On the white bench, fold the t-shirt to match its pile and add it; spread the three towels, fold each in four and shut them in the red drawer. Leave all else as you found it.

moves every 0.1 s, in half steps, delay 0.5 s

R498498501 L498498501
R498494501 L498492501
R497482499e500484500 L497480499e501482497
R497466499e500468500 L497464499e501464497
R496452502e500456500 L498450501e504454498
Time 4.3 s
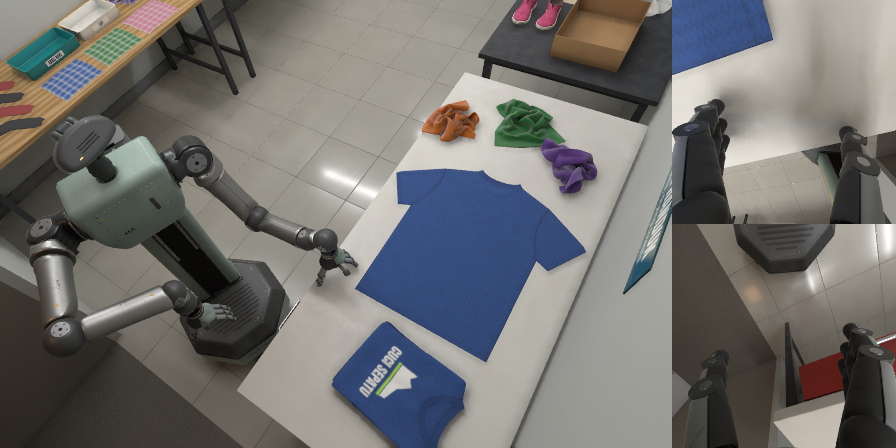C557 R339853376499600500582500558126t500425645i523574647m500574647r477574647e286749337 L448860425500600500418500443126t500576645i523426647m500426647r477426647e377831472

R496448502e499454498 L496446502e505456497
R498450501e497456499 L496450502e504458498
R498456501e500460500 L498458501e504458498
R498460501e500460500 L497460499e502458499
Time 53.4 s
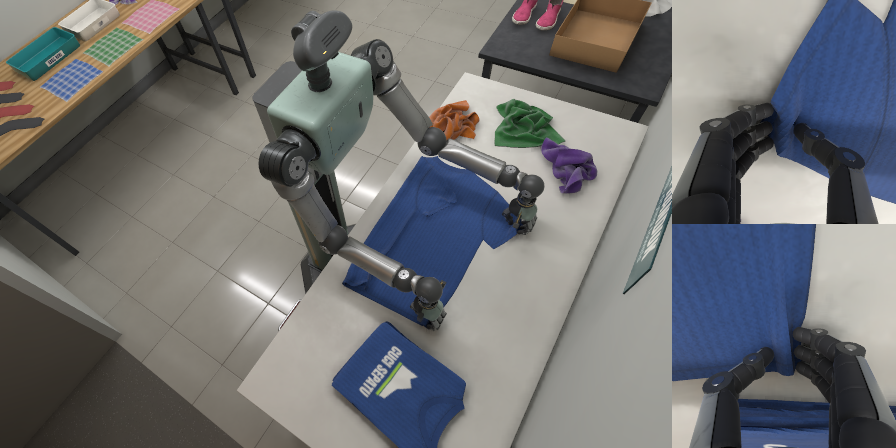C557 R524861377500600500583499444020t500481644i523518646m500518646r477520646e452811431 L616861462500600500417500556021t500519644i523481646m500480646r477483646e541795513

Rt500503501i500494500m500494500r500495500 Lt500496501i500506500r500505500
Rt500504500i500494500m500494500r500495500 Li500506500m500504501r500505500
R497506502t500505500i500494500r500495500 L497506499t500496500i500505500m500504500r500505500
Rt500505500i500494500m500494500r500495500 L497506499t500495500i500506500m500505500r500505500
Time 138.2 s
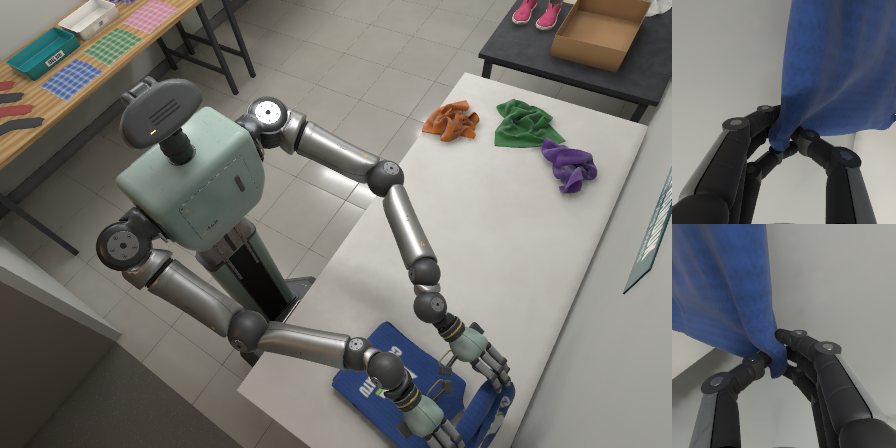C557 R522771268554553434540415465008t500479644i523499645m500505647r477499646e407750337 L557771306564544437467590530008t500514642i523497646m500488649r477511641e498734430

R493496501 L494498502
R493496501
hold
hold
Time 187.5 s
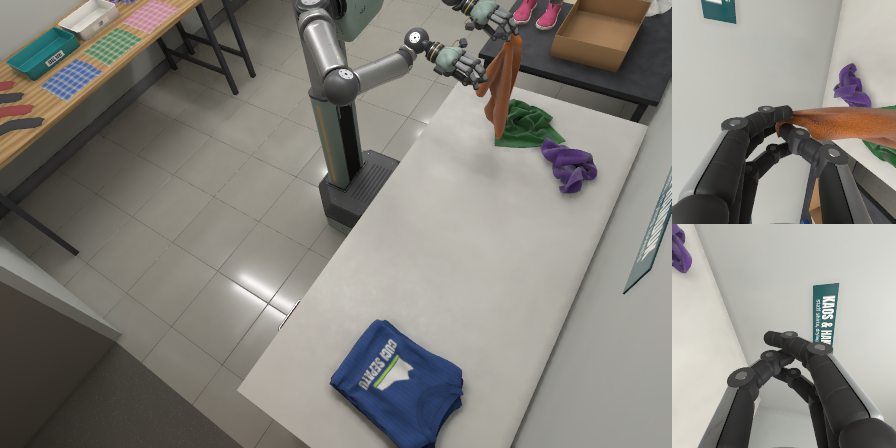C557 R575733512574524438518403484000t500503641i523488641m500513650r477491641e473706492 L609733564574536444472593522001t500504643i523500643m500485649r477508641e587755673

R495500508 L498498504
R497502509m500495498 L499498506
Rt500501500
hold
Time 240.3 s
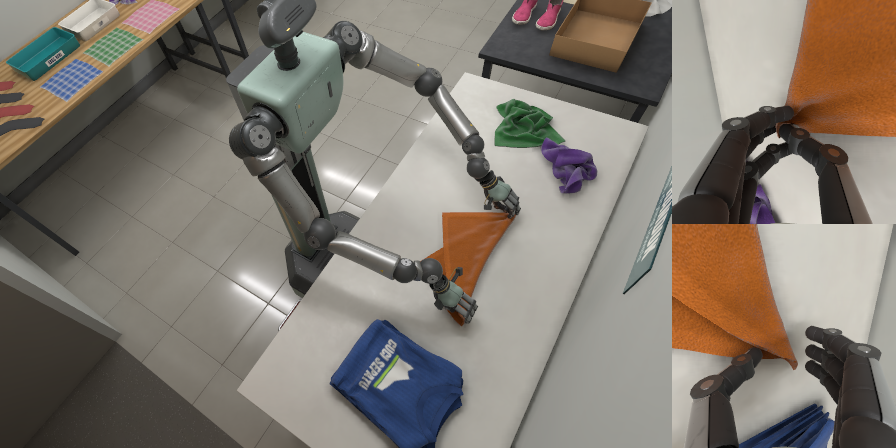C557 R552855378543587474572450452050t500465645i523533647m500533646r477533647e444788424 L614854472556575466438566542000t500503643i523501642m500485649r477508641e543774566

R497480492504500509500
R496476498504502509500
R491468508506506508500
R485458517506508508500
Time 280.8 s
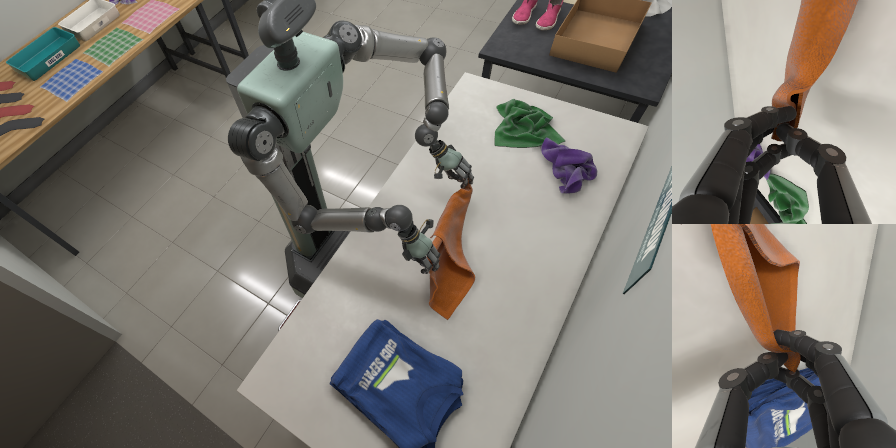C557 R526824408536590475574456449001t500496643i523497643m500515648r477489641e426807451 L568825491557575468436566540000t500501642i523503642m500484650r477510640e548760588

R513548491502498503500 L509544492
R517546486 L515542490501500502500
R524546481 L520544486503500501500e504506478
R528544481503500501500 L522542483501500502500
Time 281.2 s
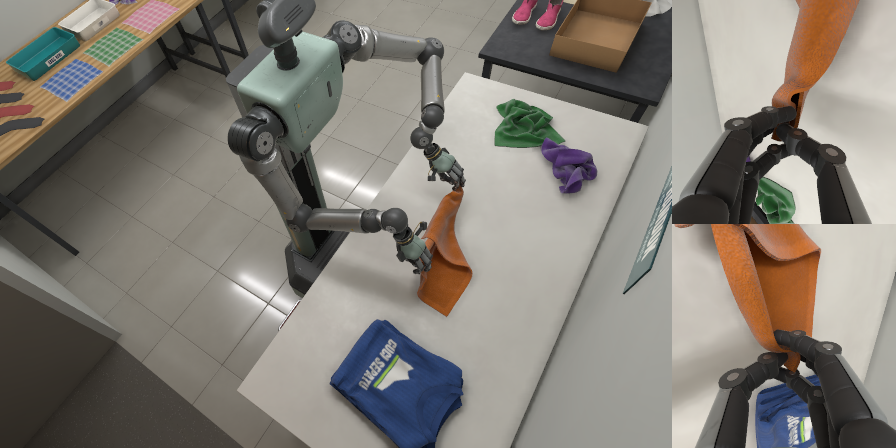C557 R523834410533592477576460448001t500496643i523497643m500515648r477489641e423808453 L566834493554578470434562542000t500501642i523503642m500484650r477510640e547762589

R530544480 L524538481501500502500
R530540480500500500500 L526536482501500502500
R530538480 L528534481
R528532481500500500500 L524528481501500502500
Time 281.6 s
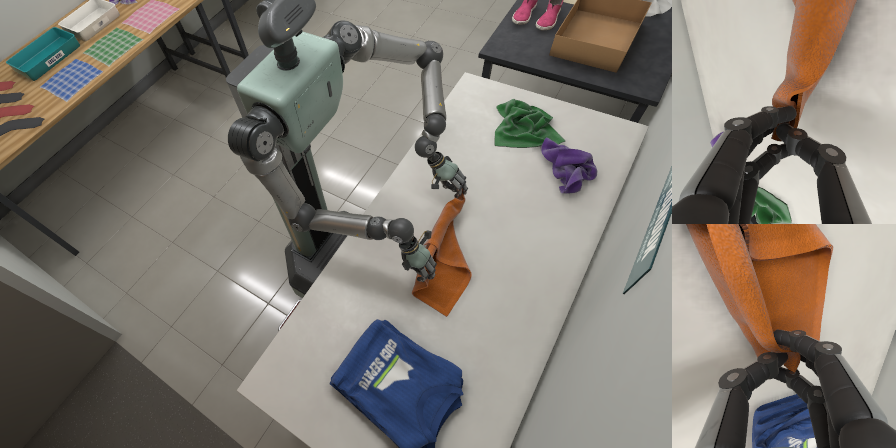C557 R529846406531593478577462449001t500496643i523497643m500515648r477489641e427808453 L570846490553580472433560543000t500501642i523503642m500484650r477510640e547764586

R517516489 L513516491
L503504498
R497498502
hold
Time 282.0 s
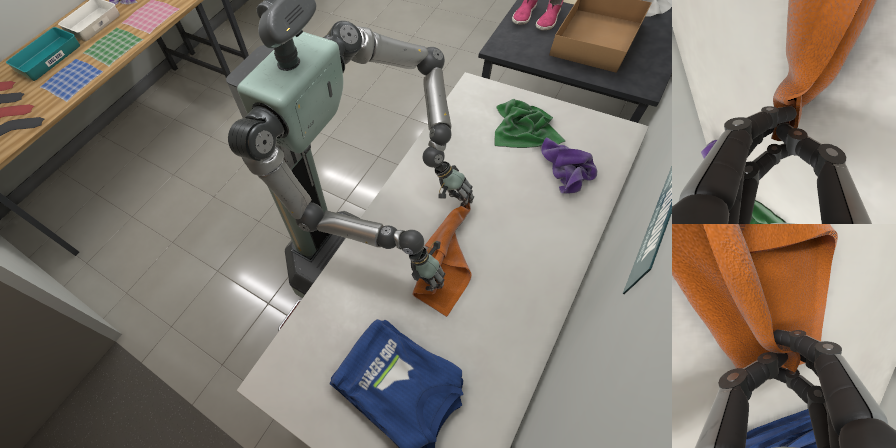C557 R536855402530593479577463448001t500496643i523497643m500515648r477489641e434805451 L577854486552581472432559543000t500501642i523503642m500484650r477510640e547767581

hold
R491500504501500502500 L493498505500502500500
R482500510 L488498508500504500500
R474500518502502503500 L483498514500508500500e503490512
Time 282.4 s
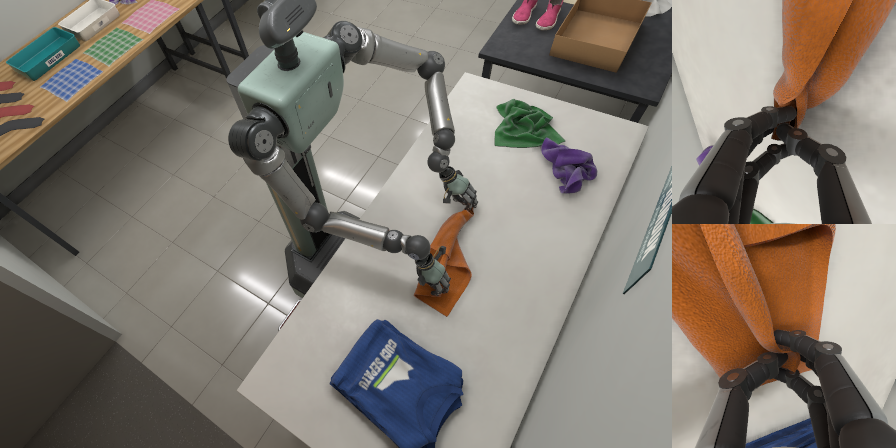C557 R537857401530593479577463448001t500496643i523497643m500515648r477489641e436804450 L578855485551581473431558544000t500501642i523503642m500484650r477510640e547767579

R470498523502502503500 L477498516500510500500e503488515
R466498525503502505500 L475498520501510502500
R464500525505502504500 L474500523501512502500
R459502528505502504500 L474500523501512502500
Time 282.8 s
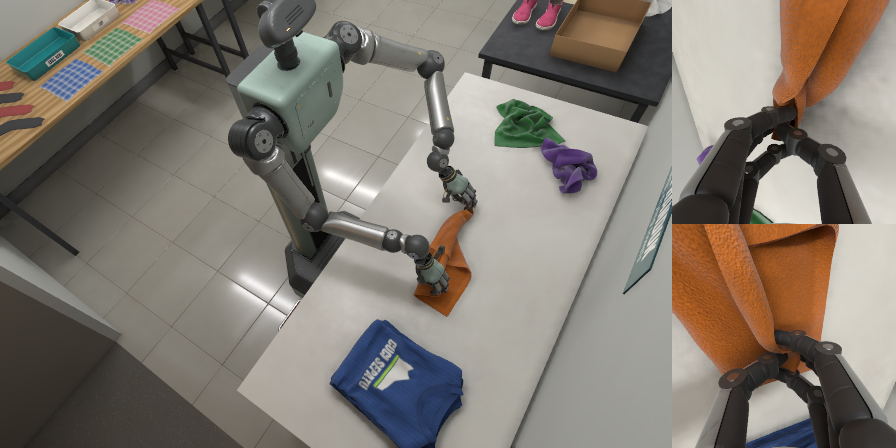C557 R535857402529593480577464448001t500496643i523497643m500515648r477489641e435805451 L576855486551581472432558545000t500501642i523503642m500484650r477510640e547767580

R460500530503502505500 L473498524501512502500
R460498527503502505500 L471498522499512503500
R462500526503502505500 L473500521499512503500
R464500525503502505500 L476498519500510500500
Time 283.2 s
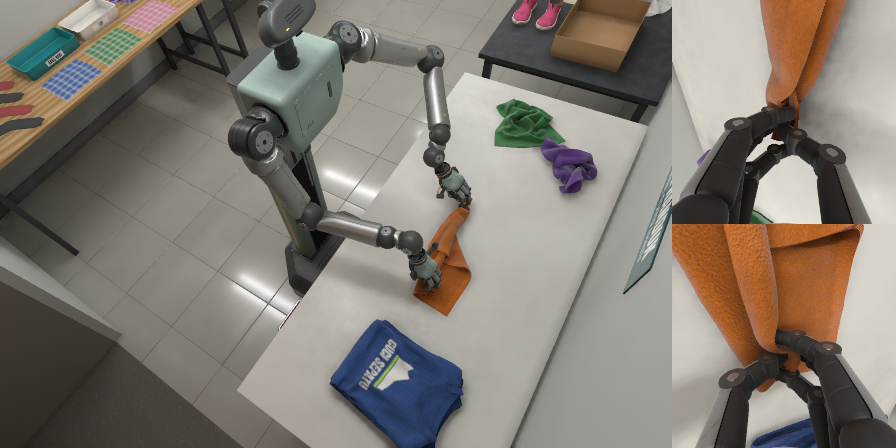C557 R528857408526595482578468446001t500496643i523497643m500515648r477489641e430807454 L572856490548582468436557551000t500501642i523503642m500484650r477510640e547764585

R468500524505502504500 L478498517500510500500
R475500517 L481498515501508502500e502488513
R480500514502500503500 L486498512501506502500
R488500508 L493498505500504500500
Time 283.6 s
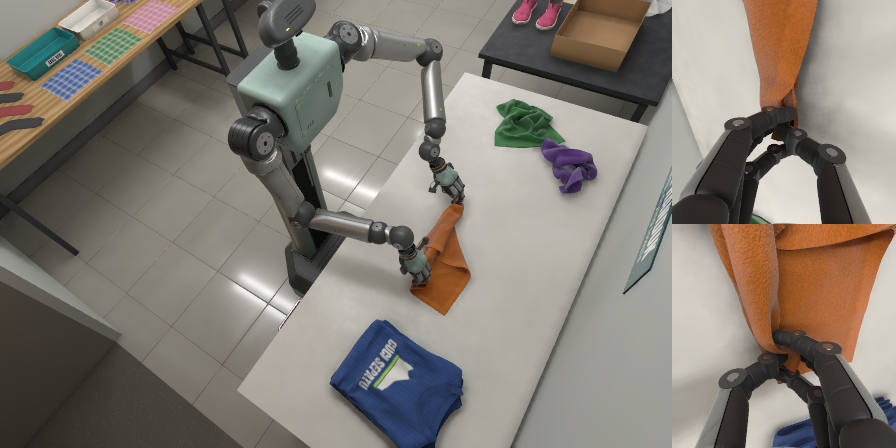C557 R520857415523596484578472444001t500496643i523497643m500515648r477489641e423809457 L566856495543583464440556557000t500500642i523503642m500484650r477510640e546763592

hold
R497498499
hold
hold
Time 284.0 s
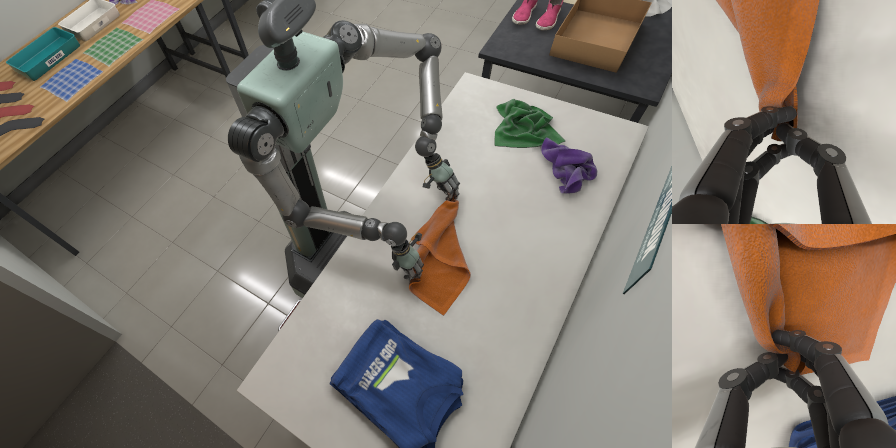C557 R515858418521597486578475443001t500496643i523497643m500515648r477489641e419810459 L563855498541583462442556560000t500500642i523503642m500484650r477510640e546760595

hold
hold
R498500497 L497498499
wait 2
R498498501
L497498499
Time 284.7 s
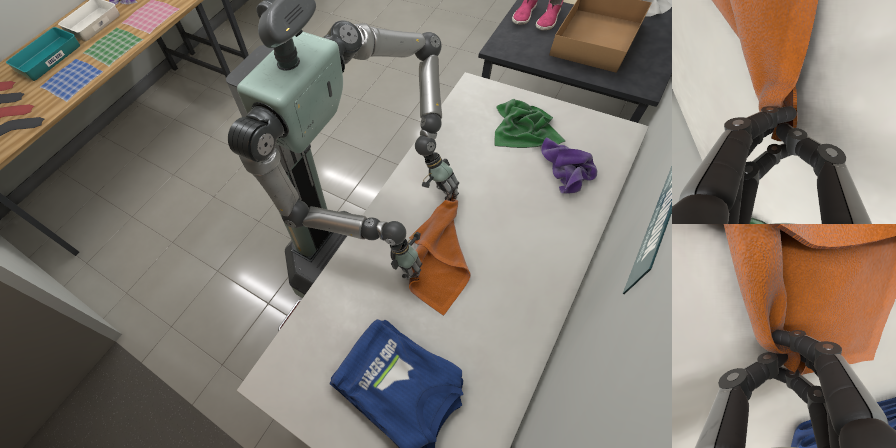C557 R515858418520597486578475443001t500496643i523497643m500515648r477489641e419810459 L563856498541583462443556560000t500500642i523503642m500484650r477510640e546760596

R497498499t500513492i500499499m500483494r500503502
Rt500499498i500512502m500495497r500516505
Rt500481502i500523504m500508499r500527506
Rt500476502i500529503m500513498r500531504
Rt500473503i500525502m500514499r500525502
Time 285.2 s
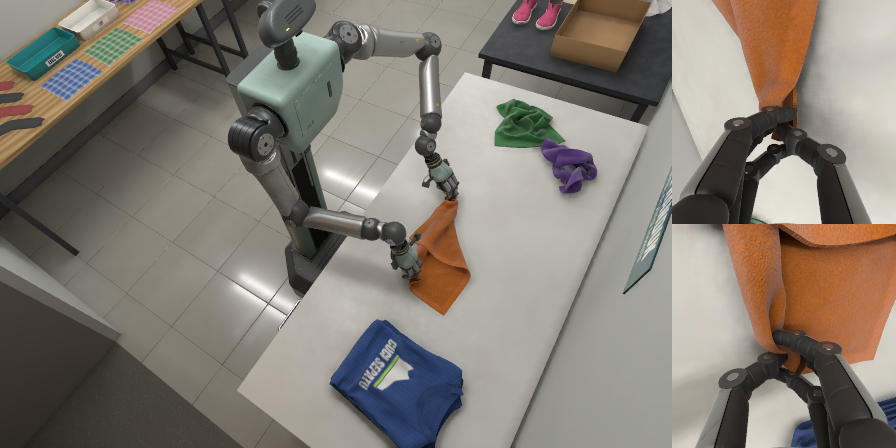C557 R515858418520597486578475443001t500496643i523497643m500515648r477489641e419810459 L563856498541583462443556560000t500500642i523503642m500484650r477510640e546760595

Rt500485501i500514500m500509499r500518500
Rt500493500i500506500m500503500r500510500
Rt500499500i500501500r500505500
hold
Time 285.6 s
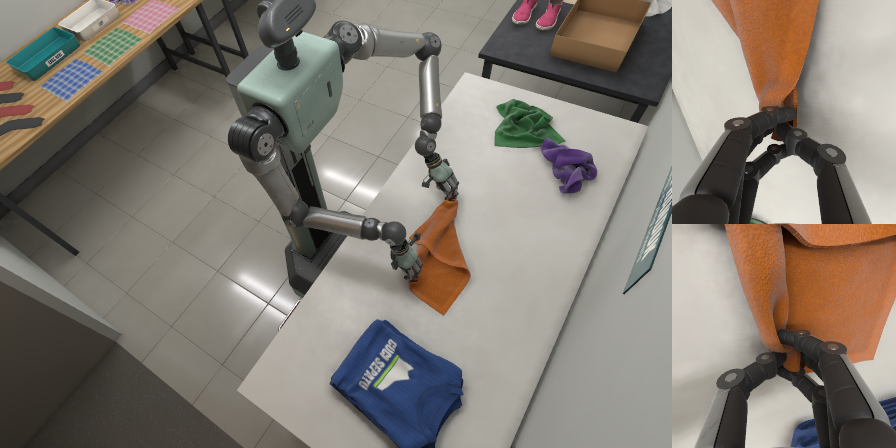C557 R515858418520597486578475443011t500489643i523510645m500518647r477506645e419810459 L563856497541583462443556560000t500500642i523503642m500484650r477510640e546760595

hold
hold
hold
hold
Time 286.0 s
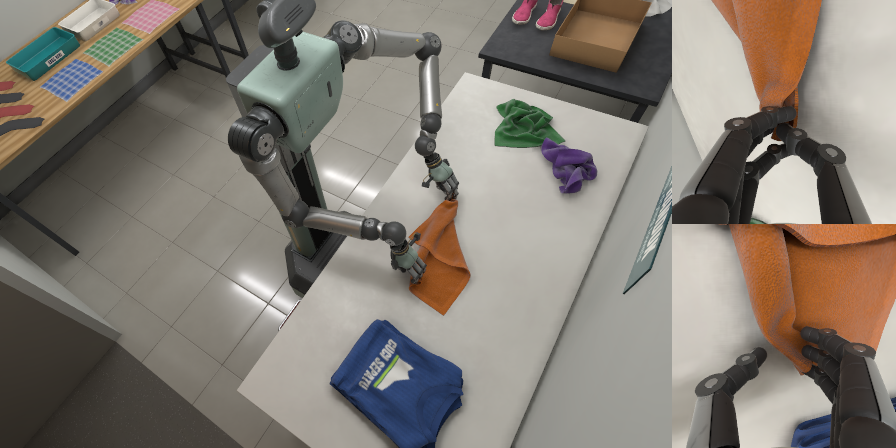C557 R515858418520597486578475443040t500470645i523528646m500528646r477528646e419810459 L563856497541583462443556560000t500500642i523503642m500484650r477510640e546760595

hold
R496498498
R494498495500502500500
R493494493498504501500
R492492491498506501500
R492488491498506501500
R493486493497506502500
R495478496496504501500
R496468501496502501500
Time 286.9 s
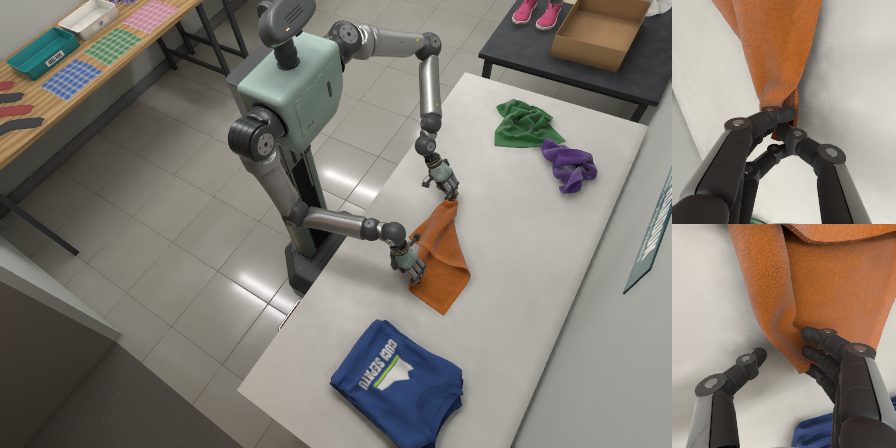C557 R514857417519597485577475441040t500470645i523528646m500528646r477528646e418810458 L563856498541583462443556560000t500500642i523503642m500484650r477510640e546760595

R495458506497502502500
R493452512495502503500
R492452517497502502500
R493462525501504502500
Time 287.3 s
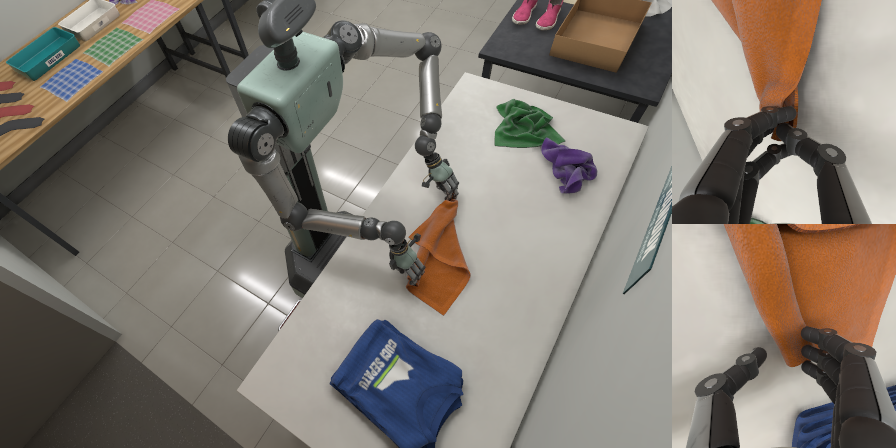C557 R513853416518597482575475439040t500470645i523528646m500528646r477528646e417810455 L563856497541583462443556560000t500500642i523503642m500484650r477510640e546760595

R500474546505506504500
R512482574509508503500
R521486590512508504500
R524490595512508504500
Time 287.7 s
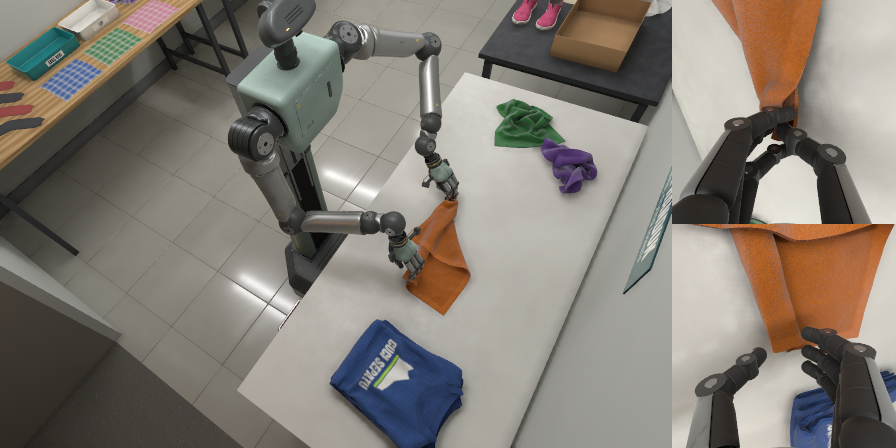C557 R512844419516596479575474439040t500470645i523528646m500528646r477528646e417809451 L563856497541583462443556560000t500500642i523503642m500484650r477510640e546760595

R524496585511510502500
R523506569507510500500
R521512556504510499500
R517518546502508499500
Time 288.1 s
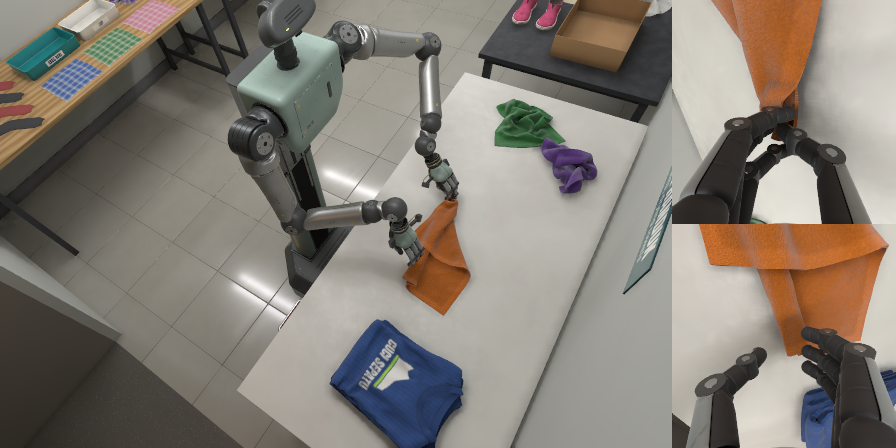C557 R514841432513598484572480434040t500470645i523528646m500528646r477528646e420809452 L563856497541583462443556560000t500500642i523503642m500484650r477510640e546760595

R515524540502508499500
R515526536502508499500
R513526530502506499500
R510524522502506499500
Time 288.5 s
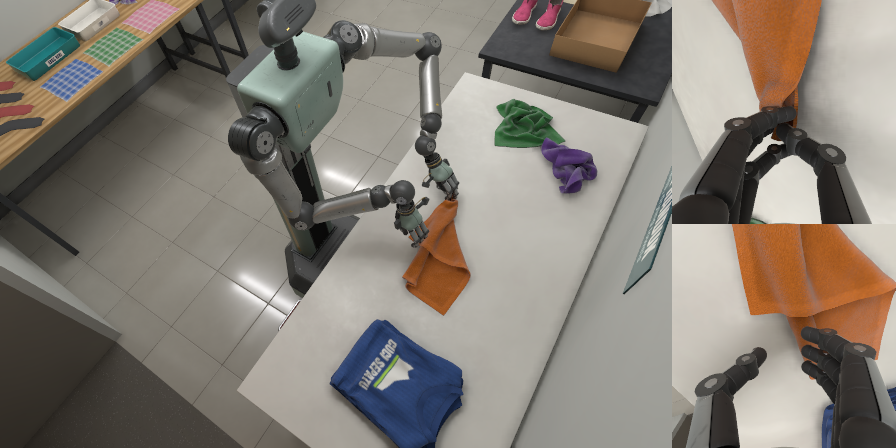C557 R519842448511599488567484427040t500471645i523528646m500528646r477528646e426808455 L563856498541583462443556560000t500500642i523503642m500484650r477510640e546760595

R507518514
hold
hold
hold
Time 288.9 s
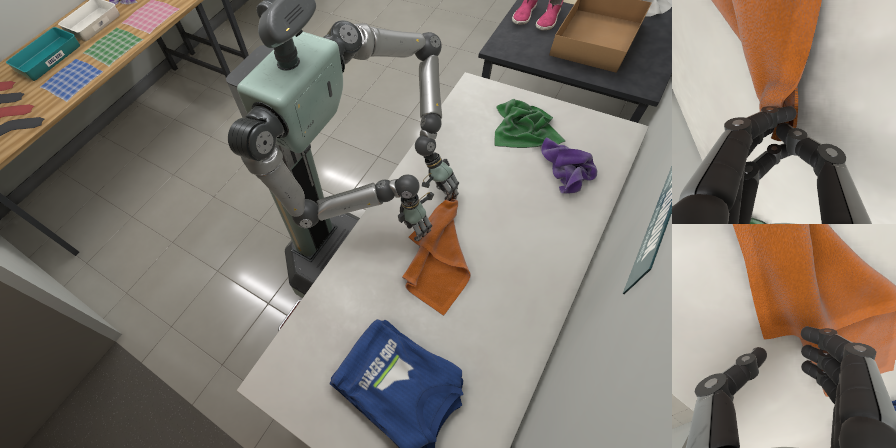C557 R523847456510599488563485424040t500471645i523528646m500528646r477528646e429808457 L563856498541583462443556560000t500500642i523503642m500484650r477510640e546760595

R496508501
R494520502501500502500
R491528501
R491530501
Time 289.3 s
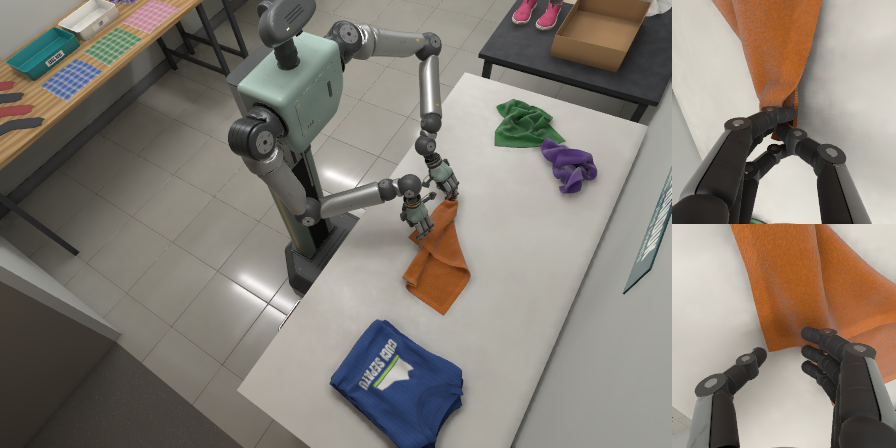C557 R524850458510599489561485422040t500471645i523528646m500528646r477528646e430808458 L563856498541583462443556560000t500500642i523503642m500484650r477510640e546760595

R491530501501500502500
R493524500
hold
R497502499
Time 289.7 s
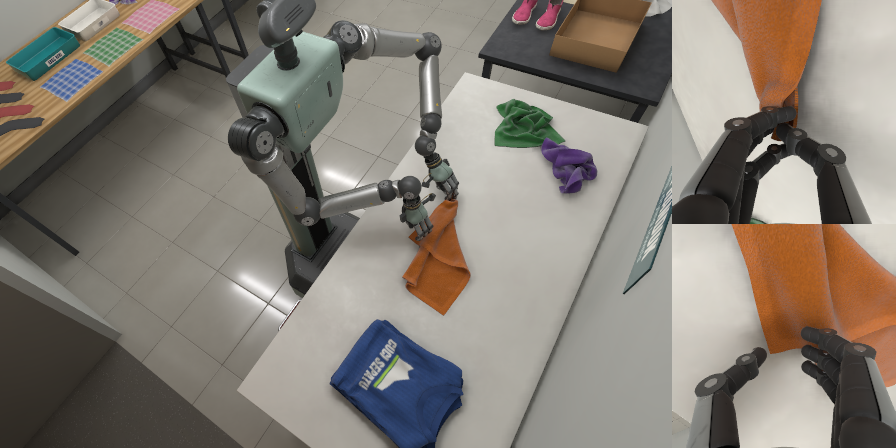C557 R523855458509599489561486422040t500471645i523528646m500528646r477528646e429808459 L563856498541583462443556560000t500500642i523503642m500484650r477510640e546760595

hold
hold
hold
hold
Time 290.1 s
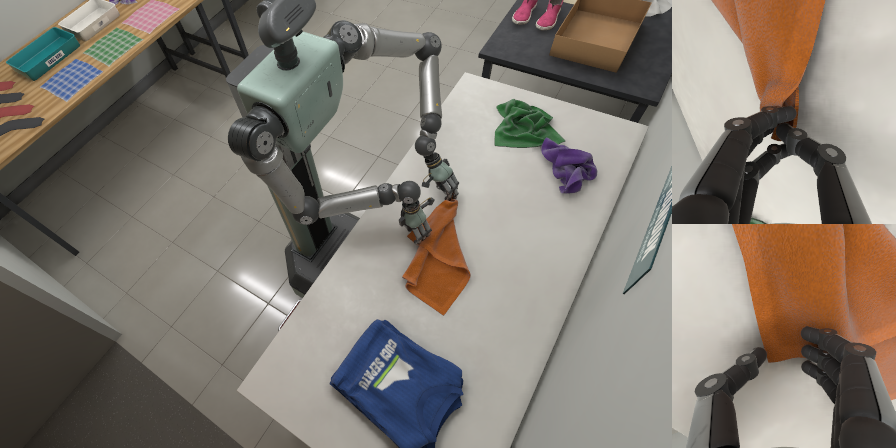C557 R523859459509599490562487422040t500471645i523528646m500528646r477528646e428809460 L563856498541583462443556560000t500500642i523503642m500484650r477510640e546760595

R497502499
hold
R499504498
R499504498
R497504499
R497504499
hold
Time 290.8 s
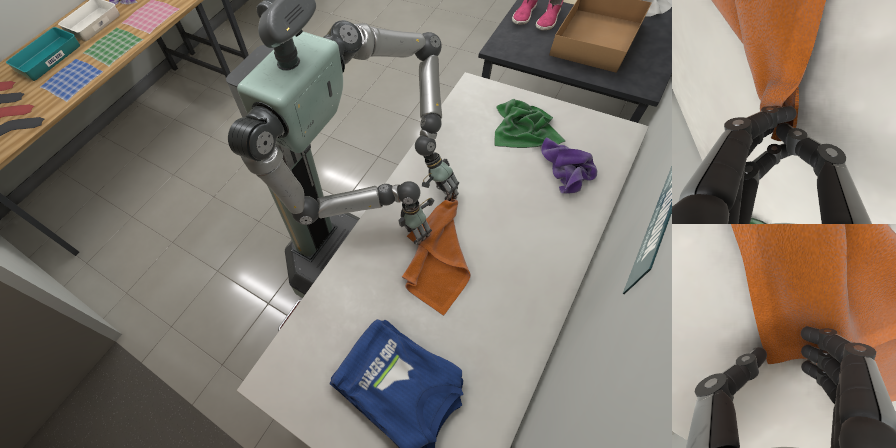C557 R523860459509599490562486422040t500471645i523528646m500528646r477528646e428809461 L563856498541583462443556560000t500500642i523503642m500484650r477510640e546760595

R497502499
hold
hold
Rt500501500m500499500r500499500
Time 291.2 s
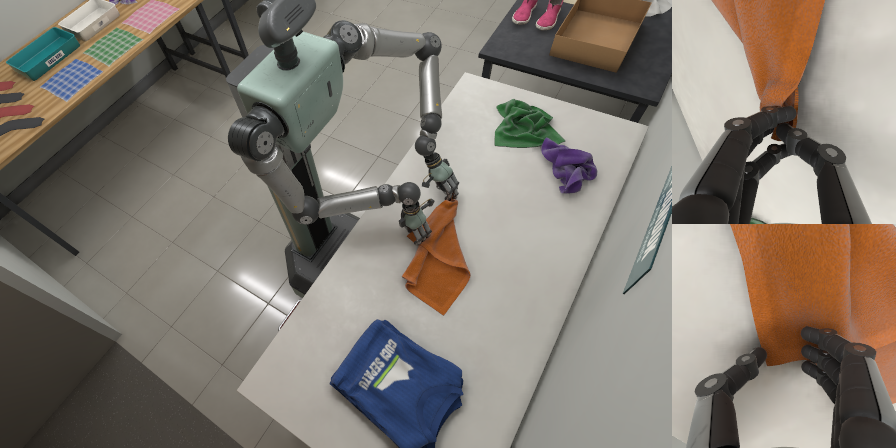C557 R523861458509599490562486422040t500471645i523528646m500528646r477528646e428809461 L563856498541583462443556560000t500500642i523503642m500484650r477510640e546760595

R499502498t500505500i500496500m500495500r500496500
R499502496
R501502494t500505500i500496500r500496500
Rt500505500i500496500m500495500r500496500
R499502496t500504500i500496500r500496500
R501502494t500504500i500496500m500495500r500496500
Rt500504500i500496500m500495500r500496500
R499502496t500504500i500496500m500495500r500496500
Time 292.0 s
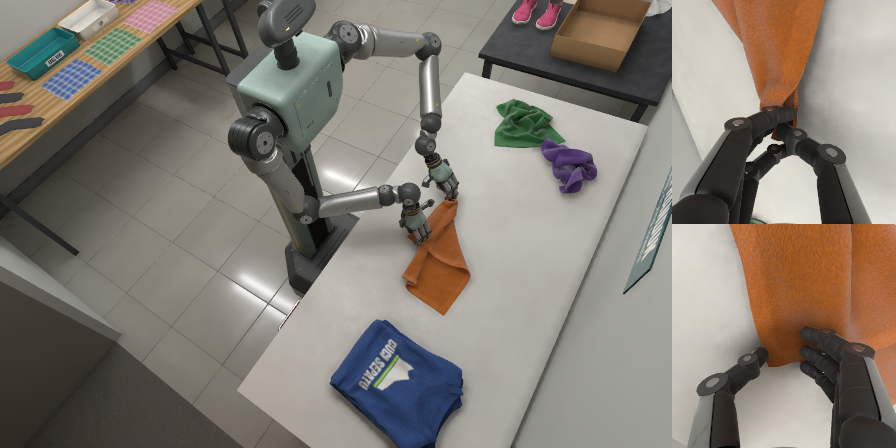C557 R523861458509599490562487422031t500475645i523525646m500524646r477524646e428808461 L563856498541583462443556560000t500500642i523503642m500484650r477510640e546760595

R499502496t500504500m500495500r500496500
R499502496t500504500i500496500m500495500r500496500
R499504496t500504501m500495500r500496501
R499504496t500504501i500497501m500495500r500496501
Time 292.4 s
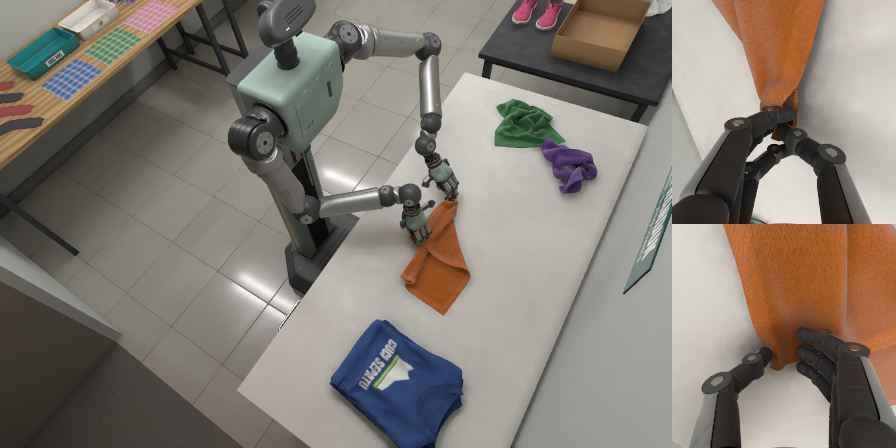C557 R524861457509599490562486422022t500479645i523521646m500519646r477520646e429808461 L563856498541583462443556560000t500500642i523503642m500484650r477510640e546760595

Rt500504500i500497501m500495500r500495500
R497502499t500506500i500497501m500494500r500494500
Rt500506499i500496500m500494499r500494499
Rt500506500i500495500m500493499r500494500
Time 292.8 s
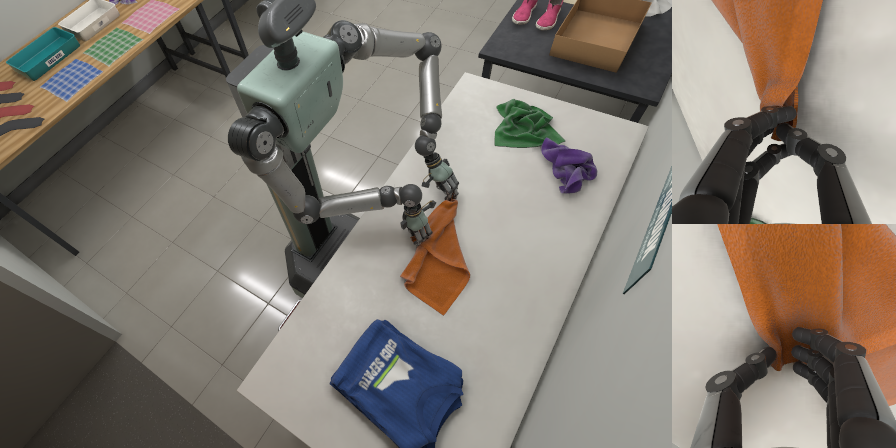C557 R524861456509599490561486422014t500483645i523517646m500515647r477516646e429808461 L563856498541583462443556560000t500500642i523503642m500484650r477510640e546760595

R496506501t500502499i500495500m500496499r500494500
Ri500495500r500495500
R496504501i500495500r500494500
Ri500495500r500495499
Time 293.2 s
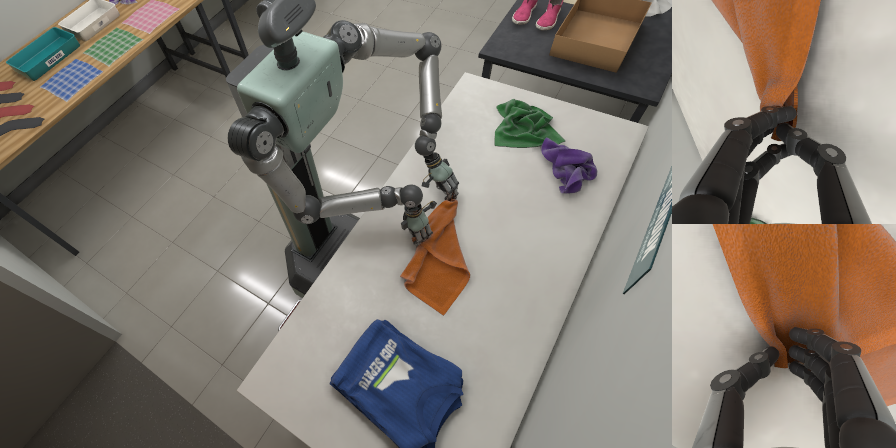C557 R525861456509599490561486422009t500486646i523514647m500513648r477510647e429808461 L563856498541583462443556560000t500500642i523503642m500484650r477510640e546760595

Ri500495500
Ri500494500
Ri500494500r500498500
Ri500493499
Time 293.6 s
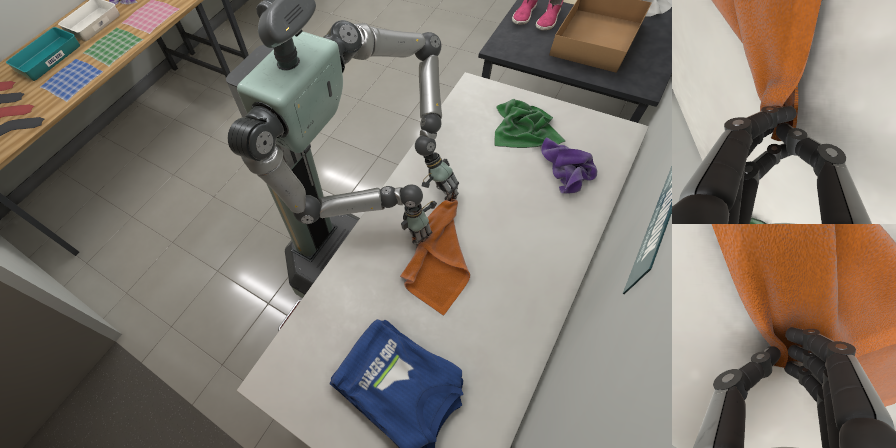C557 R525861456509599490561486422008t500487646i523510647m500513648r477505647e429808461 L562856498541583462443556560000t500500642i523503642m500484650r477510640e546760595

Rt500506498i500496498m500494498r500498499
Rt500515494i500492496m500490496r500493497
Rt500523488i500489494m500486494r500489494
Rt500524487i500489494m500486494r500489494
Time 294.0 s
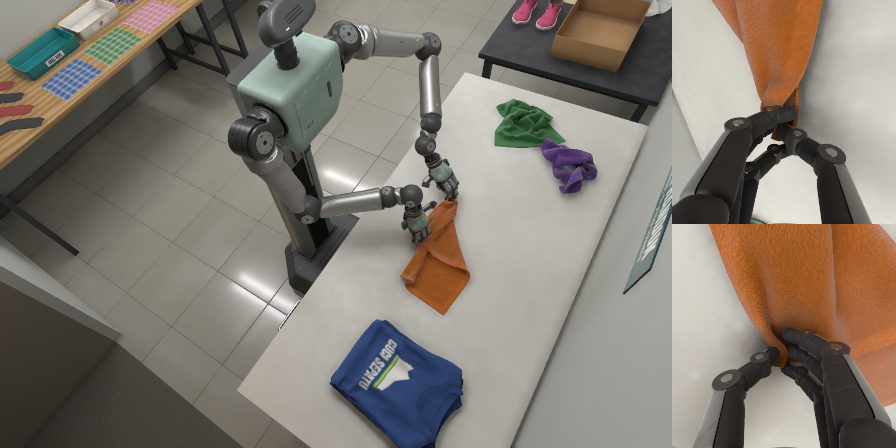C557 R525861456509599490561486422008t500486646i523507648m500512648r477501646e430808461 L563856498541583462443556560000t500500642i523503642m500484650r477510640e546760595

Ri500492496
Rm500485494
Rt500519489
Rr500496498
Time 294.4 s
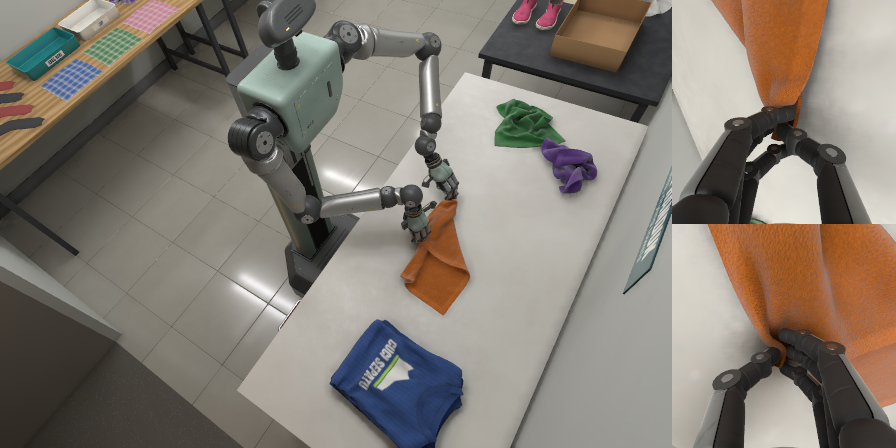C557 R525861456509599490561486422002t500490644i523500645m500509647r477498645e429808461 L563856498541583462443556560000t500500642i523503642m500484650r477510640e546760595

hold
hold
Rm500483493
hold
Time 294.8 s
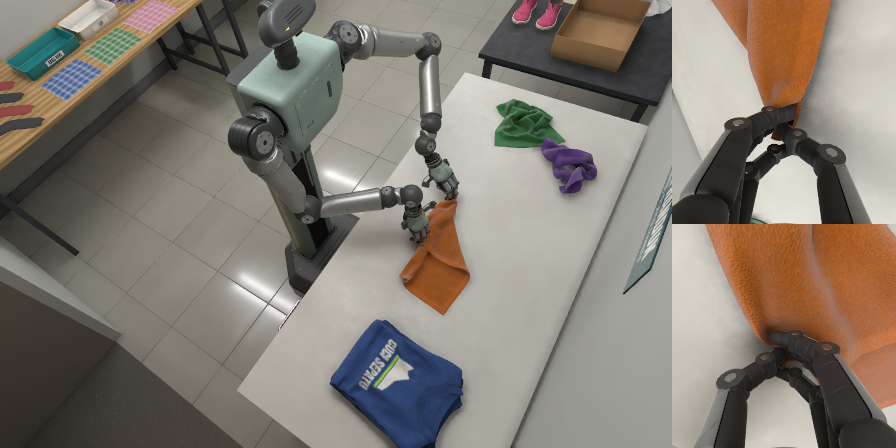C557 R525861456509599490562486422000t500494643i523493642m500512647r477491642e430808461 L563856498541583462443556560000t500500642i523503642m500484650r477510640e546760595

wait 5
R496504498
hold
hold
R502490492496500498500 L501490494
R507476485494498495500 L505482489499500498500
R512466482493496493500 L507476485
R512460482493494493500 L508476487497498499500
R514456481493494493500 L509472484
R514454478492494491500 L510468483497500499500
R517452476490494490500 L511466480498500497500
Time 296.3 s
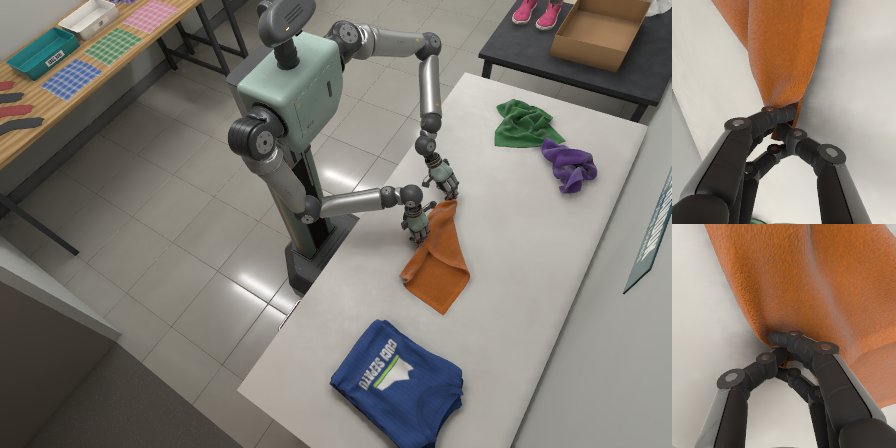C557 R526859455511599487562483423000t500495643i523493641m500512647r477491642e430808459 L563854496541583461443556560000t500500642i523503642m500484650r477510640e546760595

R518450473490494490500 L514466481498498497500
R520448472489494491500 L513462477497498499500
R521446471489494491500 L515458475497500499500e511484485
R522444468489494488500 L516454474496500498500e513482484
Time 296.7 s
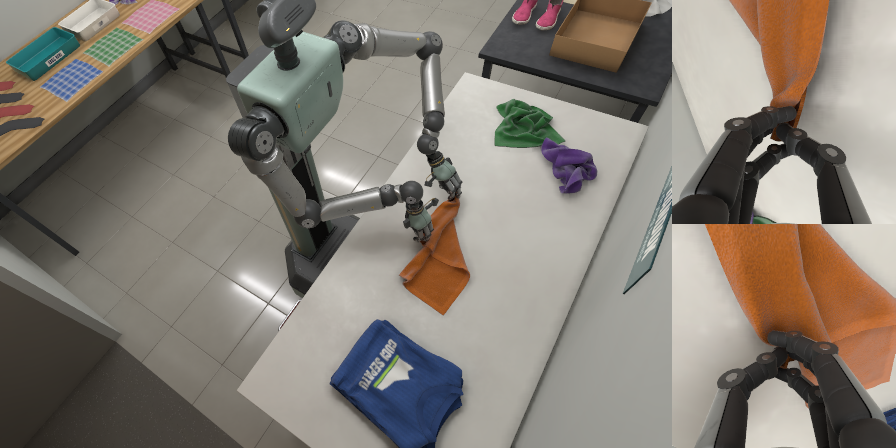C557 R529850450517597482564475427000t500495643i523492641m500512648r477491642e430807454 L566848493542582460443558558000t500500642i523503642m500484650r477510640e547759594

R523442467489494488500 L520450472495498496500
R525438466489494491500 L520448469495498496500
R527436462489496491500 L522442465494498495500
R529436458490496490500 L526440463494498492500
